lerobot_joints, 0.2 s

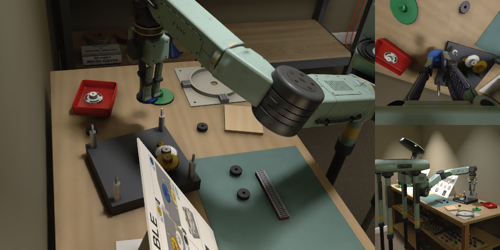R joints -31 107 77 91 72 102 90, 720 -157 131, 0 0 -100, -44 90 0, 16. Torso joints 579. Base. Camera 880 662 703, -24 -74 -63, -96 25 7
{"j1.pos": -30.7, "j2.pos": 107.4, "j3.pos": 77.3, "j4.pos": 91.1, "j5.pos": 72.0, "j6.pos": 101.7, "j7.pos": 89.9, "grip.pos": 14, "t1.pos": 579.1, "forward.pos": 0.0, "left.pos": 0.0, "turn_left.pos": 0.0}

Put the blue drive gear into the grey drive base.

{"j1.pos": -37.2, "j2.pos": 107.5, "j3.pos": 75.6, "j4.pos": 92.1, "j5.pos": 71.6, "j6.pos": 103.2, "j7.pos": 94.9, "grip.pos": 0, "t1.pos": 579.2, "forward.pos": -0.1, "left.pos": -0.2, "turn_left.pos": 0.0}
